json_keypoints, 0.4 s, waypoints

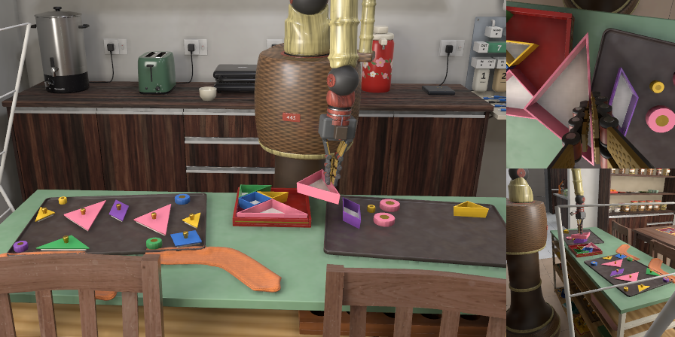R 466 200 116, 4 -6 -100, -46 89 -7, 2. Base. Camera 1829 483 675, -87 -33 -36, -35 94 0
{"arm": {"points": [461.5, 206.9, 236.0, 470.8, 190.3, 117.0, 460.7, 209.8, 115.6]}, "base": [0.0, 0.0, 0.000]}

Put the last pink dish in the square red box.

{"arm": {"points": [458.2, 143.9, 220.4, 464.6, 126.0, 101.5, 458.3, 145.0, 100.0]}, "base": [-0.1, 0.1, 0.000]}
